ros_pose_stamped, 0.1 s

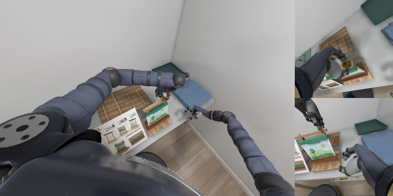R 499 -124 944, -44 62 -65, 82 58 0, 25, tips 16 27 124, 23 68 126, 7 67 125, -10 40 66, -22 39 60. L 516 68 1041, -12 -18 -98, -44 -87 21, 31, tips 15 -24 124, 23 -70 125, 6 -69 125, -10 -40 66, -22 -40 59. Base. Head 22 55. Camera 117 27 1586, 53 22 -82, 38 -93 0
right_pose: {position: {x: 0.4986, y: -0.1236, z: 0.9442}, orientation: {x: -0.417, y: -0.805, z: -0.193, w: 0.374}}
right_gripper: {position: 0.0254}
right_thumb: {thumb_x: 0.0155, thumb_y: 0.0269, thumb_z: 0.1243}
right_index: {index_x: 0.0234, index_y: 0.0675, index_z: 0.1257}
right_middle: {middle_x: 0.0066, middle_y: 0.0671, middle_z: 0.1252}
right_ring: {ring_x: -0.0101, ring_y: 0.0401, ring_z: 0.0656}
right_little: {little_x: -0.0215, little_y: 0.0393, little_z: 0.0598}
left_pose: {position: {x: 0.5163, y: 0.0681, z: 1.0410}, orientation: {x: 0.966, y: -0.233, z: -0.037, w: 0.101}}
left_gripper: {position: 0.0308}
left_thumb: {thumb_x: 0.0154, thumb_y: -0.0240, thumb_z: 0.1240}
left_index: {index_x: 0.0234, index_y: -0.0702, index_z: 0.1253}
left_middle: {middle_x: 0.0063, middle_y: -0.0694, middle_z: 0.1248}
left_ring: {ring_x: -0.0100, ring_y: -0.0401, ring_z: 0.0660}
left_little: {little_x: -0.0216, little_y: -0.0396, little_z: 0.0594}
base: {forward: 0.0000, left: 0.0000, turn_left: 0.000}
head: {pan: 0.385, tilt: 0.959}

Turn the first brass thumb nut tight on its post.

right_pose: {position: {x: 0.4986, y: -0.1237, z: 0.9442}, orientation: {x: -0.417, y: -0.805, z: -0.193, w: 0.375}}
right_gripper: {position: 0.0253}
right_thumb: {thumb_x: 0.0156, thumb_y: 0.0269, thumb_z: 0.1243}
right_index: {index_x: 0.0234, index_y: 0.0676, index_z: 0.1257}
right_ring: {ring_x: -0.0101, ring_y: 0.0401, ring_z: 0.0658}
right_little: {little_x: -0.0213, little_y: 0.0393, little_z: 0.0598}
left_pose: {position: {x: 0.5169, y: 0.0673, z: 1.0410}, orientation: {x: 0.959, y: -0.261, z: -0.035, w: 0.101}}
left_gripper: {position: 0.0223}
left_thumb: {thumb_x: 0.0154, thumb_y: -0.0279, thumb_z: 0.1240}
left_index: {index_x: 0.0234, index_y: -0.0653, index_z: 0.1253}
left_middle: {middle_x: 0.0063, middle_y: -0.0655, middle_z: 0.1248}
left_ring: {ring_x: -0.0096, ring_y: -0.0402, ring_z: 0.0658}
left_little: {little_x: -0.0213, little_y: -0.0396, little_z: 0.0588}
head: {pan: 0.382, tilt: 0.960}
